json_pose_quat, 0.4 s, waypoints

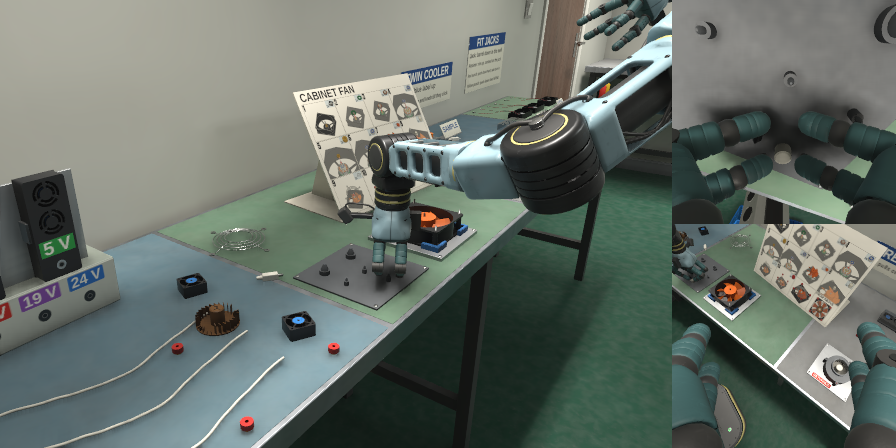R 433 -145 387, 50 63 -60, 82 -56 9, 112, tips 19 -66 131, 19 66 131, -19 66 131, -19 -66 131. L 410 442 4, 0 -1 -100, 73 -69 0, 18, tips 19 17 109, 19 -17 109, -19 -16 109, -19 16 108. Base. Camera -218 1015 462, 74 -54 -39, -59 -81 0
{"right": {"position": [0.433, -0.145, 0.387], "rotation": [0.173, -0.782, -0.433, -0.413], "gripper": 0.112, "thumb": [0.019, -0.066, 0.131], "index": [0.019, 0.066, 0.131], "middle": [-0.019, 0.066, 0.131], "ring": [-0.019, -0.066, 0.131]}, "left": {"position": [0.410, 0.442, 0.004], "rotation": [0.003, 0.918, 0.396, -0.001], "gripper": 0.018, "thumb": [0.019, 0.017, 0.109], "index": [0.019, -0.017, 0.109], "middle": [-0.019, -0.016, 0.109], "ring": [-0.019, 0.016, 0.108]}, "base": [0.000, 0.000, 0.000]}

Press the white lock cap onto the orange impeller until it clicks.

{"right": {"position": [0.432, -0.145, 0.387]}, "left": {"position": [0.410, 0.443, 0.003], "rotation": [0.001, 0.915, 0.404, 0.002], "gripper": 0.003, "thumb": [0.019, 0.009, 0.109], "index": [0.019, -0.009, 0.109], "middle": [-0.019, -0.008, 0.109], "ring": [-0.019, 0.008, 0.109]}}
